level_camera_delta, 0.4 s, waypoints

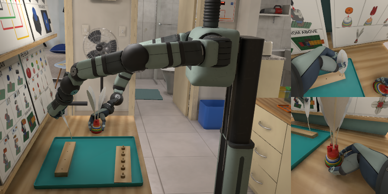R -218 551 1374, 7 70 -71, -100 0 -9, 29, tips 13 10 105, 13 66 105, 5 37 53, -8 35 48. L -329 403 1162, 12 65 75, 88 -42 22, 0, tips 12 -34 104, 20 -43 105, 6 -44 105, -8 -34 50. Base. Camera 1364, 1 27 96, 100 -4 0

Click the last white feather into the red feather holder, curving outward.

R504500500500536500485t500512499i501488498m500500500r500500500 L530470540499479504500t502489496i499505498m499505497r500499498 B500500500
